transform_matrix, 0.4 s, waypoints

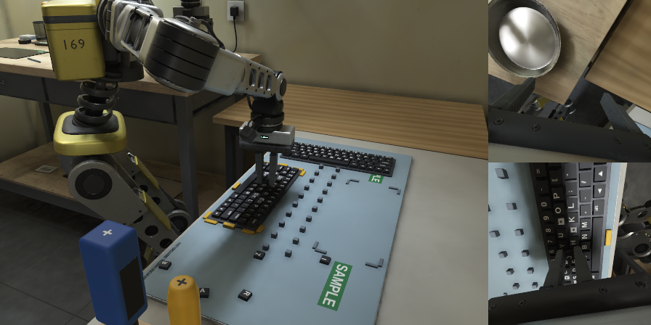R 294 -336 41, 0 0 -100, -82 57 0, 16. L 279 316 236, 0 0 -100, 87 -50 0, 110. Base. Camera -3 -1070 452, 29 86 -43, 95 -32 0
right matrix: -0.570 -0.821 0.005 0.294 -0.821 0.570 0.001 -0.336 -0.004 -0.003 -1.000 0.041; gripper: 0.016
left matrix: 0.496 0.868 -0.003 0.279 0.868 -0.496 0.000 0.316 -0.002 -0.003 -1.000 0.236; gripper: 0.110
base: 0.000 0.000 0.000

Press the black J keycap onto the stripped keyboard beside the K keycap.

right matrix: -0.693 -0.721 -0.003 0.263 -0.721 0.693 -0.004 -0.357 0.005 0.000 -1.000 0.035; gripper: 0.015
left matrix: 0.496 0.868 -0.003 0.279 0.868 -0.496 0.001 0.316 -0.001 -0.003 -1.000 0.236
